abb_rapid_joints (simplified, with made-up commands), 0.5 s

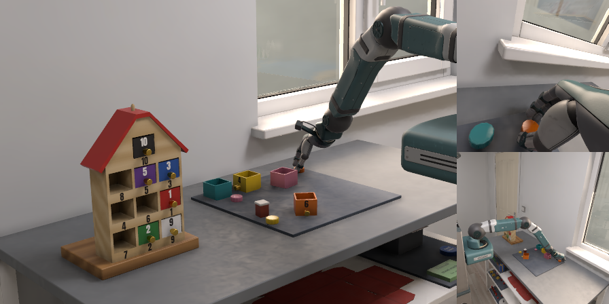R joints 14 77 66 -12 35, 792 -153 27, 36 27 -89, 74 -66 10, 27, tips 15 26 124, 21 68 125, 4 68 125. Torso joints 789. Base. Camera -755 1270 638, 77 -58 -26, -61 -79 -3
MoveAbsJ [14.2,76.5,66.3,-11.9,35.4], v10, fine, tool0;
g_MoveTo 27.3;
Set_thumb [14.9,25.8,124.3];
Set_index [20.6,68.2,125.4];
Set_middle [3.9,68.0,125.4];
Set_torso [789.3];
Set_base [0.0,0.0,0.0];

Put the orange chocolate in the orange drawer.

MoveAbsJ [13.7,71.3,73.4,-13.8,35.3], v60, fine, tool0;
g_MoveTo 19.8;
Set_thumb [14.8,30.1,123.8];
Set_index [20.6,64.7,124.5];
Set_middle [3.9,66.3,124.4];
